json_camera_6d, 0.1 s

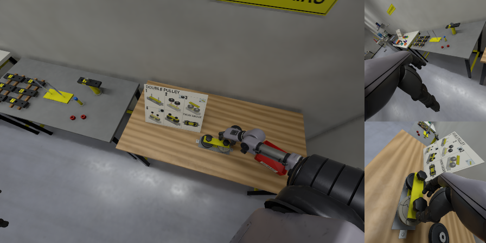R 276 125 953, 1 45 89, -83 -50 26, 51, tips 14 13 124, 23 79 126, 5 79 125, -11 40 66, -27 37 59. L -606 287 494, 0 44 90, 69 65 -32, 96, tips 15 12 123, 26 -105 124, 5 -106 125, -16 -106 122, -40 -102 103. Base. Camera 1883, 0 -44 -90
{"right": {"position": [0.276, 0.125, 0.953], "rotation": [-0.564, 0.740, -0.367, -0.826, -0.503, 0.256], "gripper": 0.051, "thumb": [0.014, 0.013, 0.124], "index": [0.023, 0.079, 0.126], "middle": [0.005, 0.079, 0.125], "ring": [-0.011, 0.040, 0.066], "little": [-0.027, 0.037, 0.059]}, "left": {"position": [-0.606, 0.287, 0.494], "rotation": [0.727, -0.617, 0.302, 0.687, 0.653, -0.320], "gripper": 0.096, "thumb": [0.015, 0.012, 0.123], "index": [0.026, -0.105, 0.124], "middle": [0.005, -0.106, 0.125], "ring": [-0.016, -0.106, 0.122], "little": [-0.040, -0.102, 0.103]}, "base": [0.000, 0.000, 0.000]}

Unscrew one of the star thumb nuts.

{"right": {"position": [0.275, 0.125, 0.953], "rotation": [-0.785, 0.556, -0.272, -0.619, -0.705, 0.346], "gripper": 0.049, "thumb": [0.015, 0.014, 0.124], "index": [0.024, 0.080, 0.125], "middle": [0.005, 0.079, 0.125], "ring": [-0.011, 0.040, 0.065], "little": [-0.027, 0.037, 0.060]}, "left": {"position": [-0.606, 0.287, 0.494], "rotation": [0.727, -0.616, 0.303, 0.687, 0.652, -0.321], "gripper": 0.096, "thumb": [0.015, 0.012, 0.123], "index": [0.026, -0.105, 0.124], "middle": [0.005, -0.106, 0.125], "ring": [-0.016, -0.106, 0.122], "little": [-0.040, -0.102, 0.103]}, "base": [0.000, 0.000, 0.000]}
